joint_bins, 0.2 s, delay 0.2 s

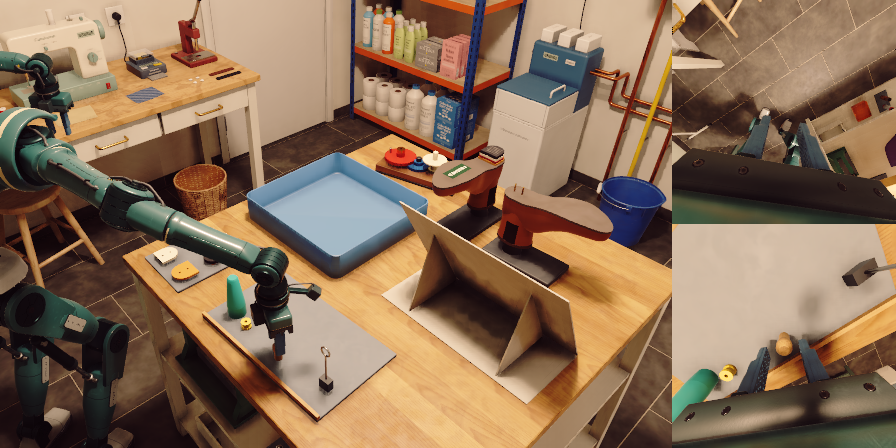R joints 93 112 -129 32 -59 71 -34, -44 -809 61, 0 0 -100, -78 -63 0, 41. L joints 103 31 -108 96 -80 78 -103, 472 121 162, 0 1 -100, 24 -97 -1, 38. Torso joints 399. Base. Camera -789 -1179 985, 76 24 -60, 30 -95 0

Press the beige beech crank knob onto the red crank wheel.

137 129 130 126 118 130 129 95 128 128 128 128 128 128 128 88 128 128 128 128
